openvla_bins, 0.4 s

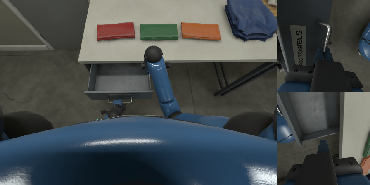R 59 -136 742, -1 10 99, -5 -99 10, 0. L -129 66 860, -1 -27 96, 1 96 27, 12. Base. Head 0 69. Camera 1525, 0 -36 -93

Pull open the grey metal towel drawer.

128 128 128 128 128 128 0 128 136 125 128 128 127 0 128 128 128 128 128
